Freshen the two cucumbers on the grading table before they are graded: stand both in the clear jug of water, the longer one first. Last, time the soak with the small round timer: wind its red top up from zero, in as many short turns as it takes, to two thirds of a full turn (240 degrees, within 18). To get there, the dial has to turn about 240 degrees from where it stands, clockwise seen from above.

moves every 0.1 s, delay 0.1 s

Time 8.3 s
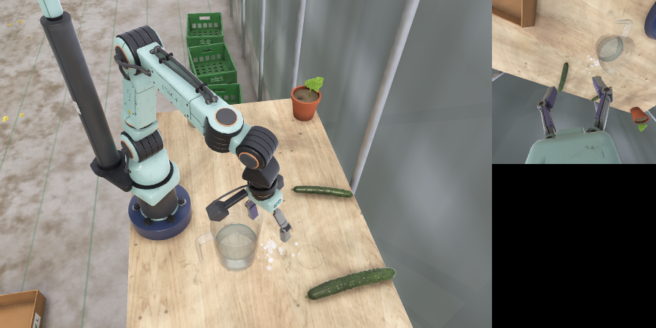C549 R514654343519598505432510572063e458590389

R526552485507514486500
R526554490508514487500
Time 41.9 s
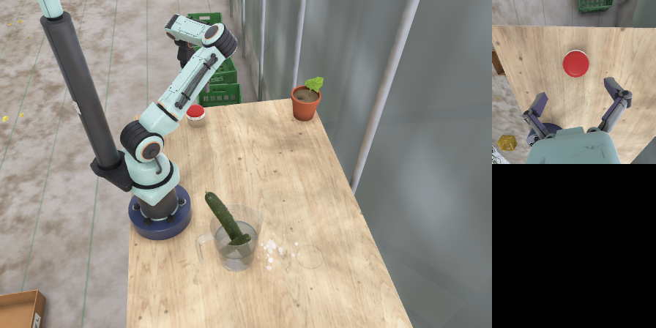C549 R456696501500600500590500544092e485621454

hold
hold
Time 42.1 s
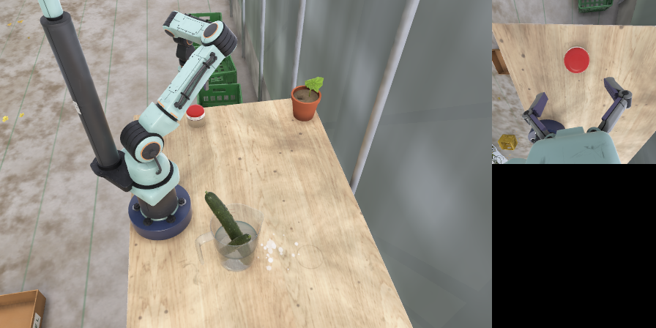C549 R456695501500600500590500544092e485620453

hold
hold
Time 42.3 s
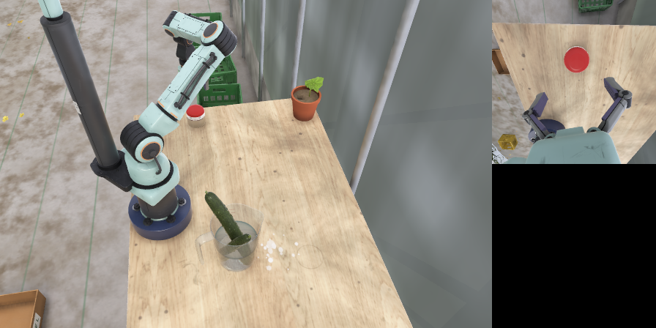C549 R456695501500600500590500544092e485620453

hold
hold
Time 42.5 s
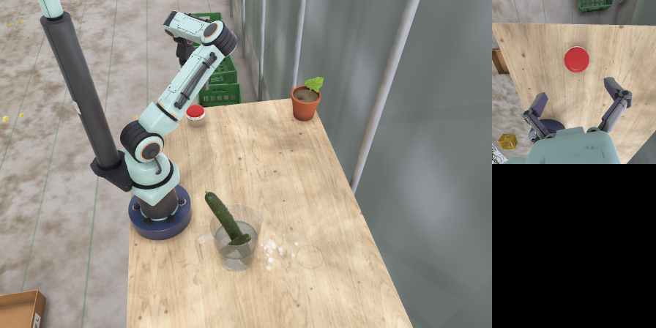C549 R456695501500600500590500544092e485620453

hold
hold
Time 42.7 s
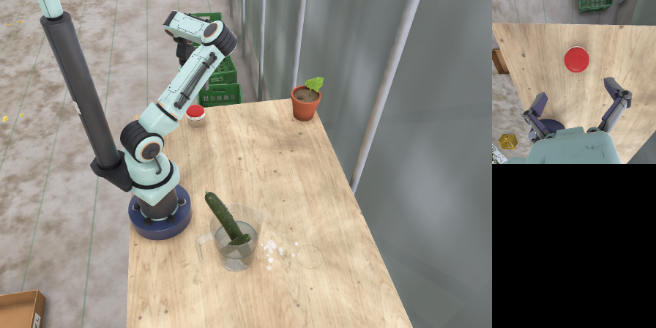C549 R456695501500600500590500544092e485620453

hold
hold
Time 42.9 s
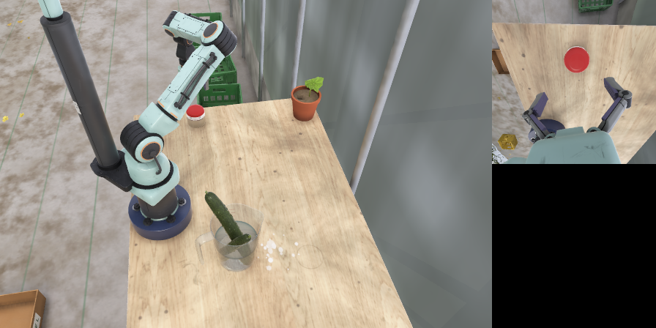C549 R456695501500600500590500544092e485620453

done
